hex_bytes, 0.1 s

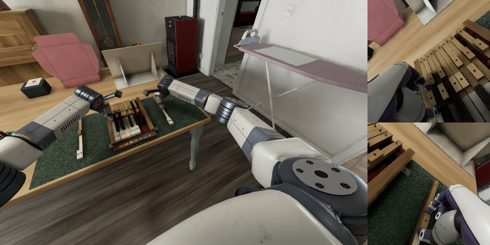R -146 509 643, -1 100 2, -47 -2 88, 16, tips 15 24 125, 15 68 126, 6 43 74, -9 41 66, -21 39 59. L -392 477 505, 0 100 2, 47 1 -88, 18, tips 14 -24 125, 14 -69 126, 7 -45 63, -11 -43 56, -22 -42 55. Base. Camera 1301, 0 72 69, 100 0 0

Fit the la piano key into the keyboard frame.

800800800800800800FDF7FF8347F37FF7D97F38008007F38008007F3800800800800800800800800800B6A7FF8327FE8017CF7FE80080E8407FC815833800800800800800800
